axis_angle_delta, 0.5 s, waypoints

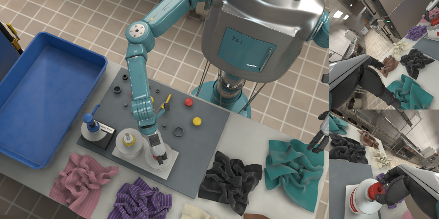R 619 -145 1071, -1 -1 -100, 71 70 -1, 33, tips 15 23 124, 24 71 125, 7 70 125. L 381 318 1244, 0 0 -100, -100 0 0, 96, tips 15 12 123, 21 -106 124, 4 -106 125. Base. Camera 868 -6 2198, -34 -16 -93, -43 90 0

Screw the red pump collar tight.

right position: 0.1 0.0 -0.7; rotation: 0.02 0.00 1.00 27.7; gripper: 3.3; thumb: 0.0 0.0 0.0; index: 0.0 0.1 -0.1; middle: 0.0 0.0 0.0
left position: 0.0 0.0 0.0
base: 0.0 0.0 0.0
